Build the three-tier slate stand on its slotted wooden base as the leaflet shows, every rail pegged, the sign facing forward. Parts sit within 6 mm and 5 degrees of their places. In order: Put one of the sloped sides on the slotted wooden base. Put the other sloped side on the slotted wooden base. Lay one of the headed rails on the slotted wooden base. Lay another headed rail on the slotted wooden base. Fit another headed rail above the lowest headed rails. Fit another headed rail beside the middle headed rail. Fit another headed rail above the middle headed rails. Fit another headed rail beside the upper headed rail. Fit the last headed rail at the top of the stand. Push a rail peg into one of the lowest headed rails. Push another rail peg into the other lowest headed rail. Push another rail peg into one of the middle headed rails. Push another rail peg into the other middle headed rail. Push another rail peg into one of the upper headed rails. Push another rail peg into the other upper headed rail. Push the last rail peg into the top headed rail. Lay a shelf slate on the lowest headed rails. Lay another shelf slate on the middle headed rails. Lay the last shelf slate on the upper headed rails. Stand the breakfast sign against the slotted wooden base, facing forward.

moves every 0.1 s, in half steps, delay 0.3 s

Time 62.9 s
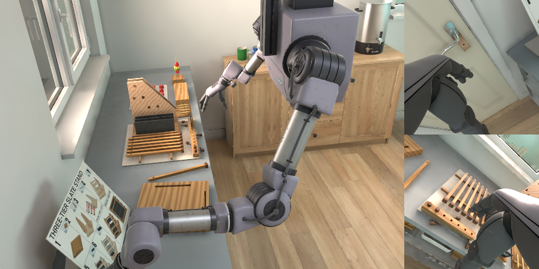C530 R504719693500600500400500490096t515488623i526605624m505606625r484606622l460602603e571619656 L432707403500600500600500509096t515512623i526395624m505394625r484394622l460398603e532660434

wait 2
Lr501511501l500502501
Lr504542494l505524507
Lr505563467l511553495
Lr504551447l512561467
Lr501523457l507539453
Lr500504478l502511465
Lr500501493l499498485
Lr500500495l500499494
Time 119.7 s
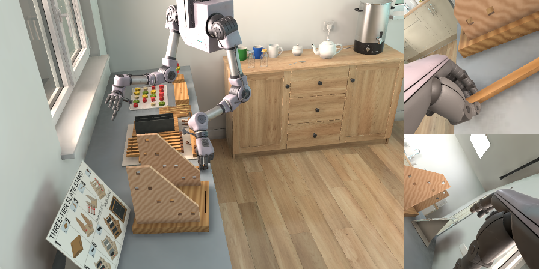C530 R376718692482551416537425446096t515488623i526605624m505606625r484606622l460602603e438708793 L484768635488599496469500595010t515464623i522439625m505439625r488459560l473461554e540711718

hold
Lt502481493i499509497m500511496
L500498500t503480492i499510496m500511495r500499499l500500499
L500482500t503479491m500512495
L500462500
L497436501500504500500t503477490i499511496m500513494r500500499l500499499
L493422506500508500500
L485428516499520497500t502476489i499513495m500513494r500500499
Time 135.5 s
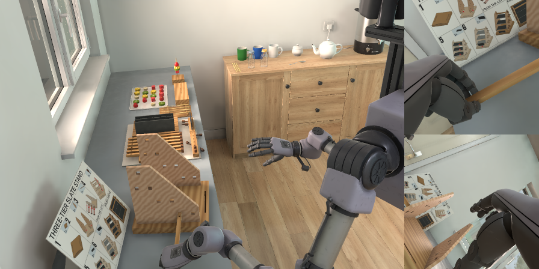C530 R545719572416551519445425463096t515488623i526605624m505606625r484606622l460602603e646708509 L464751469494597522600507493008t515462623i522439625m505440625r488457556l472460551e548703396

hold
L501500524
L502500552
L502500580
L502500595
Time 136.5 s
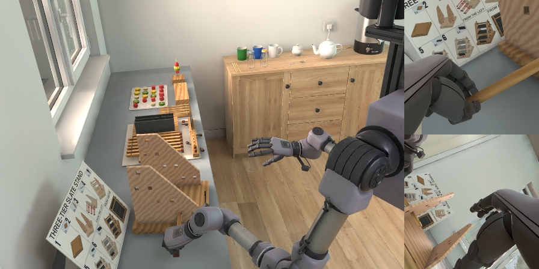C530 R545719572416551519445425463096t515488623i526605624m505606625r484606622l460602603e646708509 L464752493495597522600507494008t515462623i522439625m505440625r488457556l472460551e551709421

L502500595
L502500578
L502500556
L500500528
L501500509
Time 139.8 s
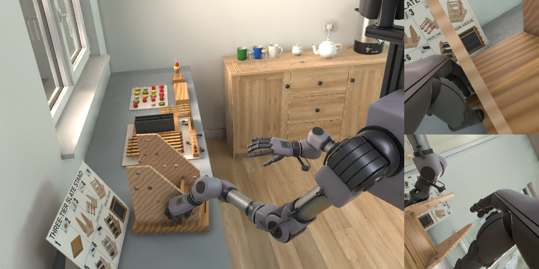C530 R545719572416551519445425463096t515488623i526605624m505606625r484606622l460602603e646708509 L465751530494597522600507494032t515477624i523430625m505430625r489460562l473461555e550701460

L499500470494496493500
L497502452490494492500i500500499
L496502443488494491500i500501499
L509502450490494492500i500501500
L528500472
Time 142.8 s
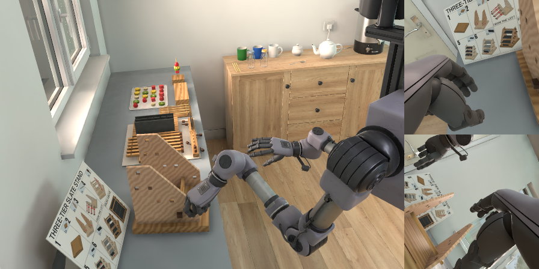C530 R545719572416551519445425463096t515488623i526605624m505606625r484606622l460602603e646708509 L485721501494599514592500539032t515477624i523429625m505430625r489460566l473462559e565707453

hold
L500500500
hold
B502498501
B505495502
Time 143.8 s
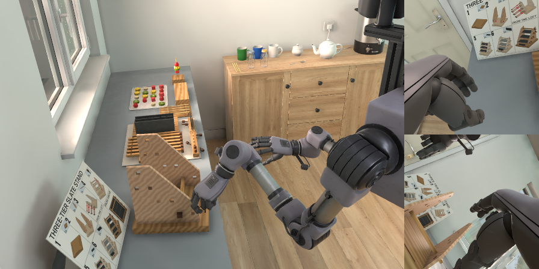C530 R545719574416551518446425463096t515488623i526605624m505606625r484606622l460602603e646708512 L491713498492599512584500554032t515477624i523429625m505430625r489460566l473462559e567707458

B527474512
B529471513
B532468514
B536465515
B539462517
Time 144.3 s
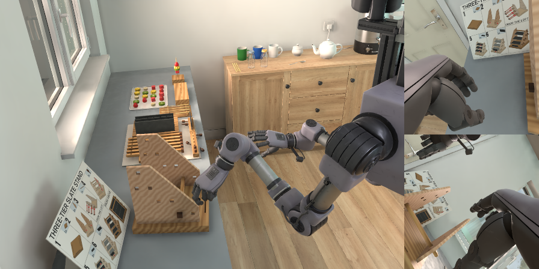C530 R542719588416551515447425461096t515488623i526605624m505606625r484606622l460602603e646708528 L491713510492599511582500557032t515477624i523429625m505430625r489460566l473462559e569707471

B542460518
B543458519
B546456520
B548454521
B550452522
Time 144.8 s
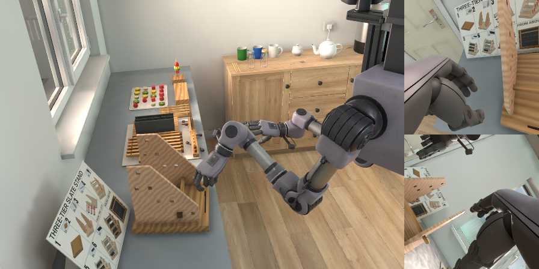C530 R538719610415551510450425458096t515488623i526605624m505606625r484606622l460602603e645708555 L492713529491599511579500562032t515477624i523429625m505430625r489460566l473462559e572707495

B550451522
L501500498500500500500 B553450523
B553450523
B555447524
B554448523
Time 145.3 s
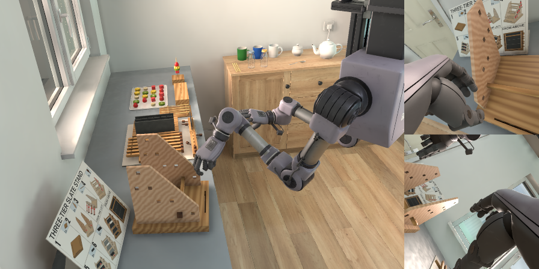C530 R530719638414551503453425454096t515488623i526605624m505606625r484606622l460602603e641708592 L491713554491599510573500568032t515477624i523429625m505430625r489460566l473462559e573707525

B556447524
B555447524
B556446524
L500500500 B556447524
B554449524
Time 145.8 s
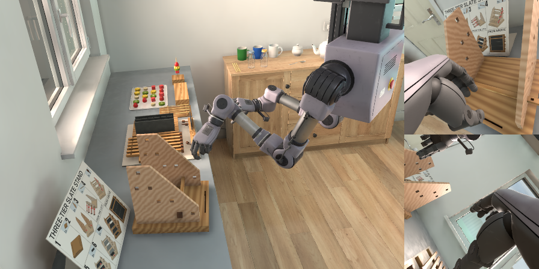C530 R519719669414551496457425450096t515488623i526605624m505606625r484606622l460602603e634708632 L487713581490599510567500574032t515477624i523429625m505430625r489460566l473462559e571707560

B552450523
B551450522
B549452521
B549453521
B548455521
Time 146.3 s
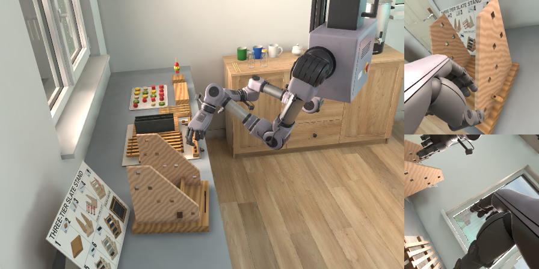C530 R506719695415551489462425447096t515488623i526605624m505606625r484606622l460602603e622708672 L481713605489599509561500579032t515477624i523429625m505430625r489460566l473462559e567707594

B546456520
B542459519
B540461518
B537464516
B534467514
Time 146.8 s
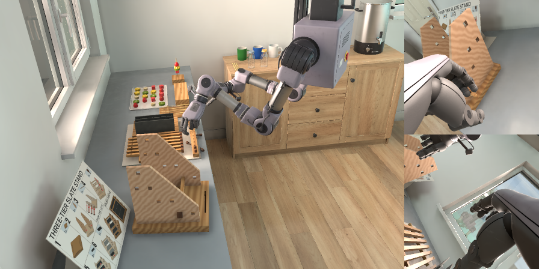C530 R490718722416551482466425444096t515488623i526605624m505606625r484606622l460602603e610708705 L473713631488599508554500584032t515477624i523429625m505430625r489460566l473462559e560707624

B531470513
B528473513
B524477511
B520480509
B517483507
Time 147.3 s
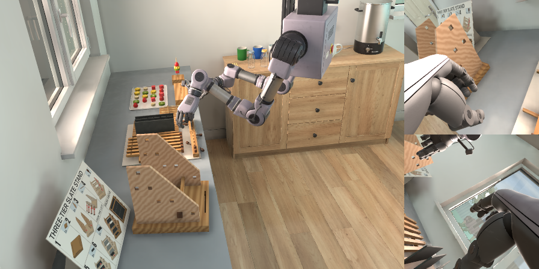C530 R479719739417551477469425442096t515488623i526605624m505606625r484606622l460602603e598708730 L467713647488599507549500587032t515477624i523429625m505430625r489460566l473462559e554707646

B513486506
B510490505
B507494503
hold
hold
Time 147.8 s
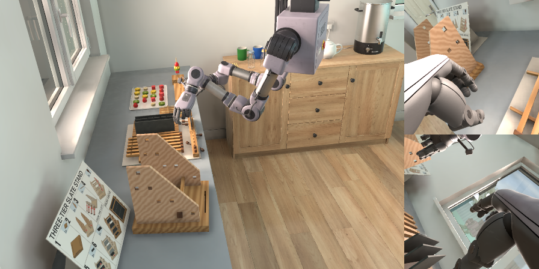C530 R473718748418551475471425441096t515488623i526605624m505606625r484606622l460602603e592708744 L463713656488599507547500588032t515477624i523429625m505430625r489460566l473462559e550707658

hold
hold
hold
hold
hold
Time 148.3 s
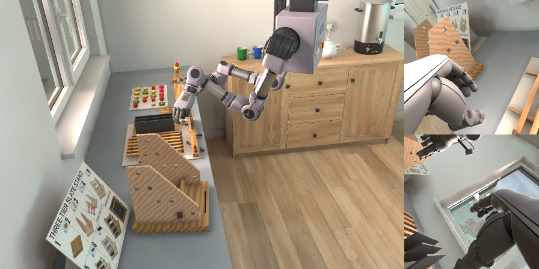C530 R472719749418551474471425441096t515488623i526605624m505606625r484606622l460602603e590708746 L463713656488599507546500589032t515477624i523429625m505430625r489460566l473462559e549707660

L495520507500490500500t500498500i500504500m500502501
L488542515500478500500t500496500i499505500m500504501
L485558522500470500500i499505500m500504500
L483562523500466500500t500496500i500504500m500505500
L483566523500464500500t500497500
L483566523500464500500t500501500m500501500
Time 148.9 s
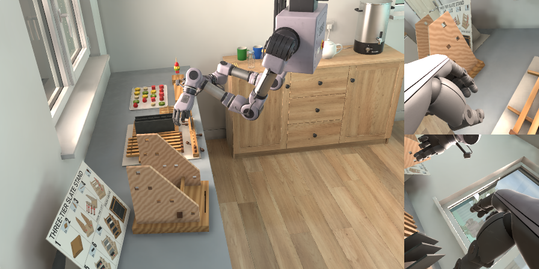C530 R472719749418551474471425441096t515488623i526605624m505606625r484606622l460602603e590708746 L461718658487599506539500592028t515475624i522432626m505432626r489460566l473462559e548706661

L482568525500466500500t500492498i500505498m500504498r500500499l500500499
L480566524500466500500t499500500i500501500m500501500r500500501l500500501
L484554520502470501500t500498500i500501500m500501500l500500501
L488544515502476501500t501492498i500504499m500504499r500500499l500500499
L493526508500486500500t500501501i500499500m500499500r500499500l500500499
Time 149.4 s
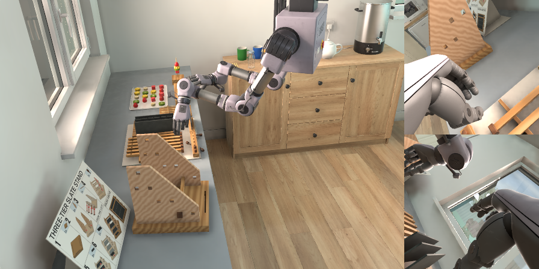C530 R472719749418551474471425441096t515488623i526605624m505606625r484606622l460602603e590708745 L457735664487599501508500600020t515471624i522437625m505436625r489460565l473463559e542702666

Lt500502501r500500501l500500499
Lr500500501l500500501
hold
L502504501
L502520501
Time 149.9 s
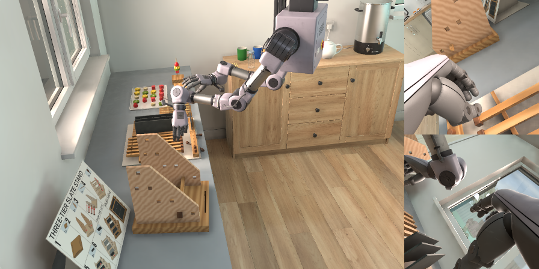C530 R472719749418551474471425441096t515488623i526605624m505606625r484606622l460602603e590708746 L454745667487599498490500600015t515468624i522438625m505438625r489460566l473463559e535698668

L502538501501502503500
L500552500
L503560499
L500552500
L500544500
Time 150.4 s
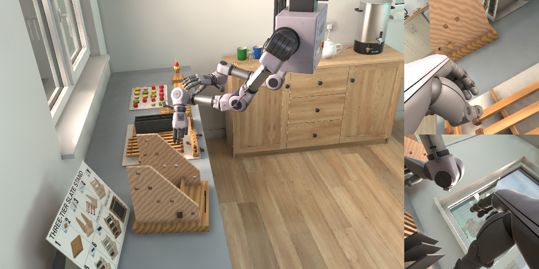C530 R472719749418551474471425441096t515488623i526605624m505606625r484606622l460602603e590708746 L454748667486599499491500600018t515470624i522437625m505437625r489460566l473462560e536698668

L500532500
L500526500
L500514500
hold
hold
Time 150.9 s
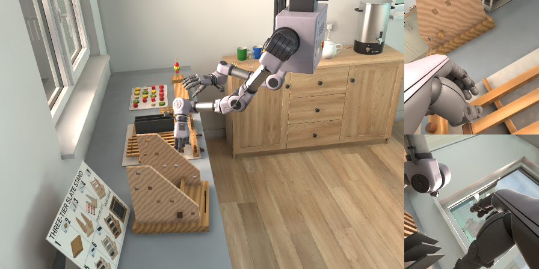C530 R472719749418551474471425441096t515488623i526605624m505606625r484606622l460602603e590708746 L454762667485599499491500600018t515470624i522437625m505437625r489460566l473462560e535698668

Lt500498500i500501500m500501500
Lt500495500i500504500m500504500
Lt500495500
Lt500495500i500504500m500505500
Lt500500499i500501500m500502500
Lt501487495i500506498m500505497r500500499l500500499
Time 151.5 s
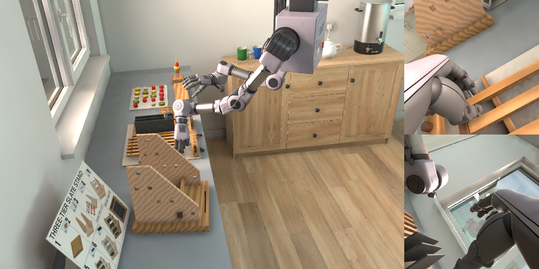C530 R472719749418551474471425441096t515488623i526605624m505606625r484606622l460602603e590708746 L454763667485599499491500600013t515467624i522439625m505439625r489460566l473462560e534697668

Lt503473489i499512495m500511494r500500497l500500497
Lt504464483i499517493m500515492
Lt505466484r500500497
Lt505467484i499517493m500516492r500500497l500500498
Ll500500498
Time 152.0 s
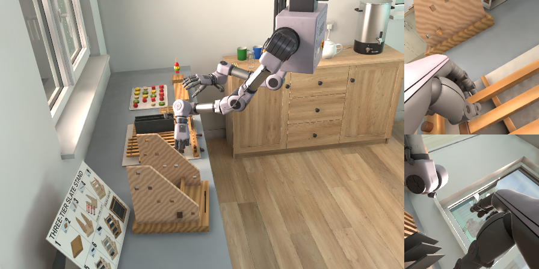C530 R472719749418551474471425441096t515488623i526605624m505606625r484606622l460602603e590708746 L454763667485599499492500600009t515464624i522441625m505441625r489460564l473462558e534697668

Lr500500497l500500498
Lr500500497l500500498
hold
Lr500499497l500499498
hold
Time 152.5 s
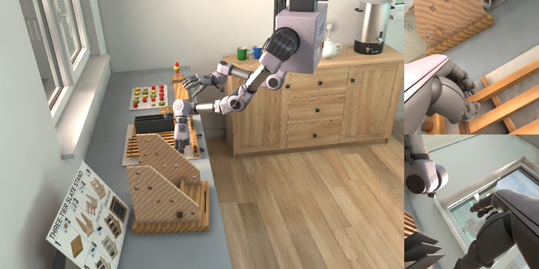C530 R472719749418551474471425441096t515488623i526605624m505606625r484606622l460602603e590708746 L454763667485599499491500600008t515464624i522441625m505441625r489460560l473462555e534697668

L500496500
L500482500r500499499l500499498
L500462500
L501438498498502499500
L501424496498506499500
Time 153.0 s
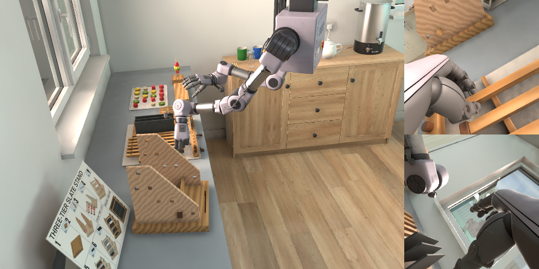C530 R472719749418551474471425441096t515488623i526605624m505606625r484606622l460602603e590708746 L454763667485599499491500600008t515464624i522441625m505441625r488459557l473462553e534697668

L508432490498518499500
L515446482496532499500
L521456478496538499500
L521460478496538500500
L519460479496538500500
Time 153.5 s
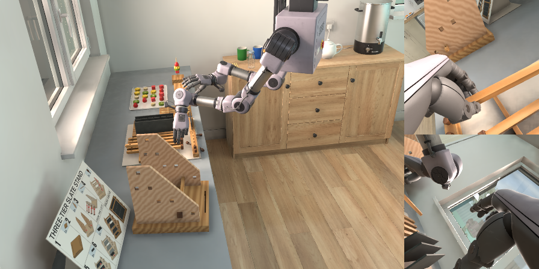C530 R472718749418551474471425441096t515488623i526605624m505606625r484606622l460602603e590708746 L455748666485599499498500600008t515464624i522441625m505441625r488458556l472461551e539700667

L520462482496538500500
L519464484496538499500
L518466486494536498500
L518466487496538500500
L519468490496538500500
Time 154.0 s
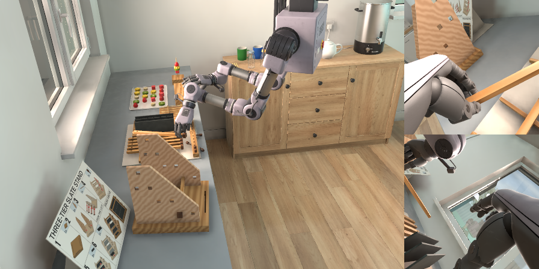C530 R472719749418551474471425441096t515488623i526605624m505606625r484606622l460602603e590708746 L461736660486599501535504593008t515464624i522441625m505441625r488458556l472461551e552707662

L521472491496536500500
L520472493496536499500t506468484i499518492r500499500l500499500
L520474493496538499500
L519474495496538499500
L520476497496538500500
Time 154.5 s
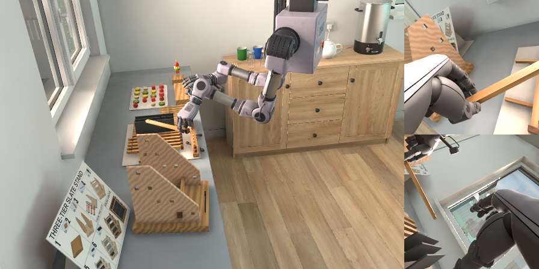C530 R472719749418551474471425441096t515488623i526605624m505606625r484606622l460602603e590708746 L465728658487599501562507578008t515464624i522441625m505441625r488458556l472461551e561710658

L520476499497538501500
L522480500498536499500
L519480501496536499500
L520482503496538499500
L520482503496538499500
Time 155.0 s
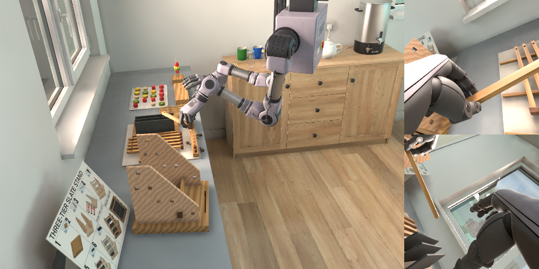C530 R472719749418551474471425441096t515488623i526605624m505606625r484606622l460602603e590708746 L471721657488599502585509551008t516464624i522441625m505441625r488457556l472460551e569712653

L522484504496538499500
L521486506498536499500
L522488509498536499500
L522490510496538499500
L521490512496538499500
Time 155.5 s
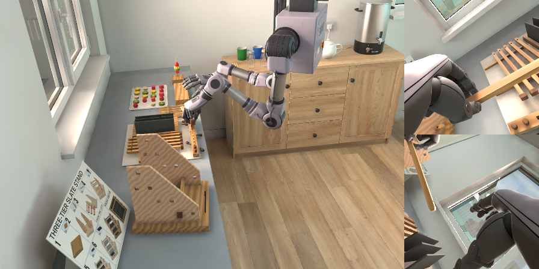C530 R472719749418551474471425441096t515488623i526605624m505606625r484606622l460602603e590708746 L477716658490600502598509515008t516464624i522441625m505441625r488457556l472460551e573713648

L523492513496538499500
L523494513498536499500
L522496515498536499500
L520496516498532499500
L516496515498528499500
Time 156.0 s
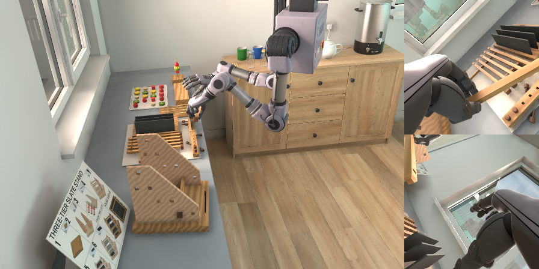C530 R472719749418551474471425441096t515488623i526605624m505606625r484606622l460602603e590708746 L483713661492600501598509481008t516464624i522441625m505441625r488457556l472460551e575713642

L509498510498516499500
hold
L500500500
L500500500503500499500
hold
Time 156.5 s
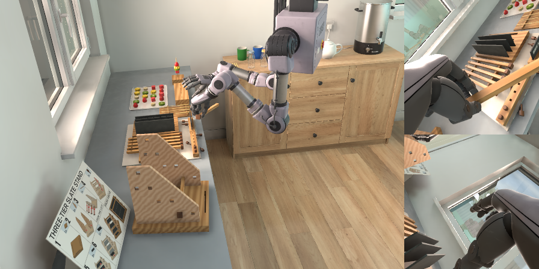C530 R472719749418551474471425441096t515488623i526605624m505606625r484606622l460602603e590708746 L487713664492600501591507459008t516464624i522441625m505441625r488457556l472460551e575713638

Lt504468484i498519492
hold
B498502499
B495505498
B491508496
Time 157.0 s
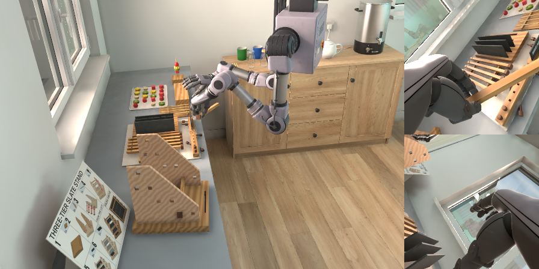C530 R472719749418551474471425441096t515488623i526605624m505606625r484606622l460602603e590708746 L487713664493600502591507459008t515464624i522441625m505441625r488457556l472460551e575713637

B487511495
B483515493
B479519491
B476522490
B473524489
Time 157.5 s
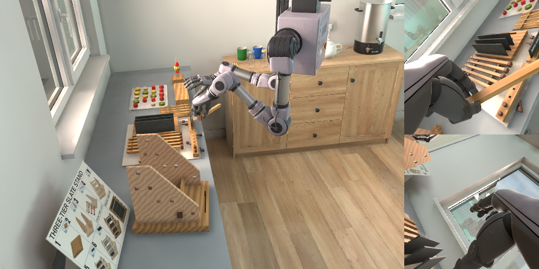C530 R474718746418551475471425441096t515488623i526605624m505606625r484606622l460602603e593708742 L488713661493600502590507458008t515464624i522441625m505441625r488457556l472460551e576713633

B470527487
B466530485
B463534484
B461536484
B459538483
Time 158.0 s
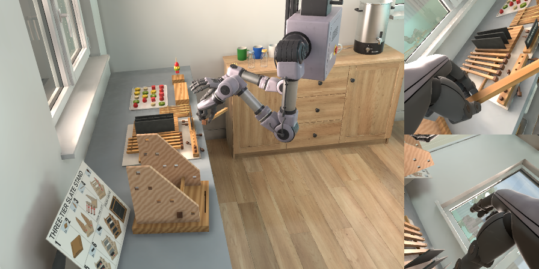C530 R485718733417551479468425442096t515488623i526605624m505606625r484606622l460602603e602708726 L495713648493600502588507454008t515464624i522441625m505441625r488457556l472460551e581713618

B456540481
B453543480
B452544479
B449547478
B447549477
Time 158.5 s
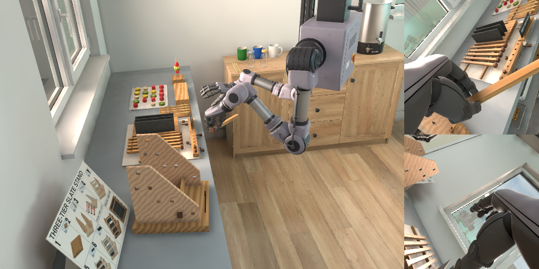C530 R500719713416551484464425445096t515488623i526605624m505606625r484606622l460602603e616708699 L505713627493600502585507448008t515464624i522441625m505441625r488457556l472460551e588713592

B446550477
B447549477
B445550477
B444551476
B443553476
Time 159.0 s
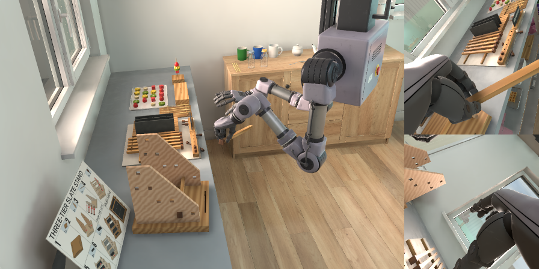C530 R516719687415551491460425448096t515488623i526605624m505606625r484606622l460602603e630708664 L514713601493600503581507441008t515464624i522441625m505441625r488457556l472460551e594713560

B444552476
B445551476
B445551476
B445551477
B445550477
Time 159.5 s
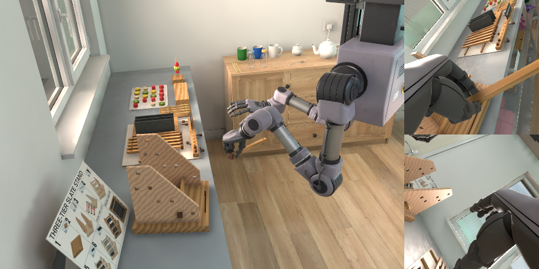C530 R532719657414551499456425452096t515488623i526605624m505606625r484606622l460602603e643708624 L522713572493600504575507434008t515464624i522441625m505441625r488457556l472460551e598713524

B446549477
Lt504469485i498519491 B448548478
B451546479
B452545479
B455542480
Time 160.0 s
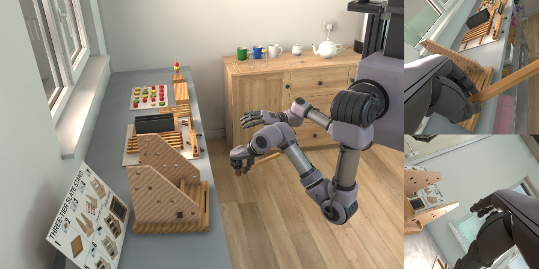C530 R543719630414551506452425455096t515488623i526605624m505606625r484606622l460602603e653708585 L527713546494600504570507429008t515464624i522441625m505441625r488457556l472460551e599713489

B457539482
B459537483
B461535484
B464532485
B468529486
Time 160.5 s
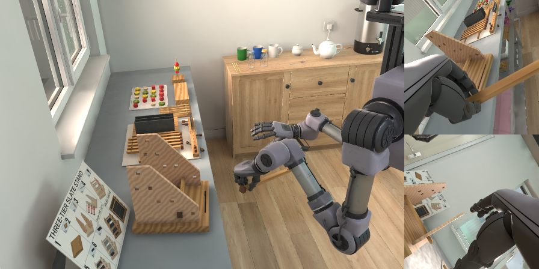C530 R552719601415551513448425459096t515488623i526605624m505606625r484606622l460602603e657708550 L529713518494600505564507423008t515464624i522441625m505441625r488457556l472460551e597713458

B470527487
B474524489
B477521490
B480518491
B484514493
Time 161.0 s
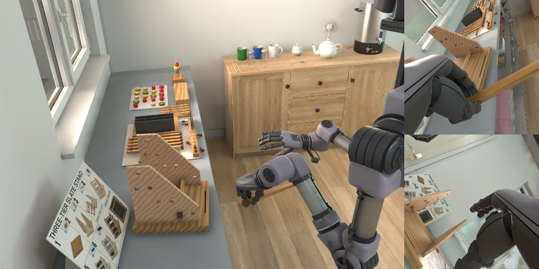C530 R557719582416551517446425462096t515488623i526605624m505606625r484606622l460602603e660708524 L530713500494600505560507420008t515464624i522441625m505441625r488457556l472460551e594713436

B489510495
B492507497
B496504499
hold
hold
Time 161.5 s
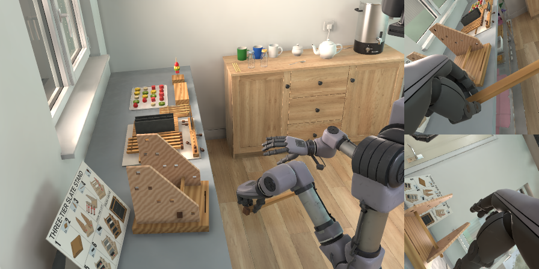C530 R559719573416551519445425464096t515488623i526605624m505606625r484606622l460602603e660708510 L530713492494600505558507419008t515464624i522441625m505441625r488457556l472460551e592713424

hold
hold
hold
L485512490503492499500
L465524478503484497500
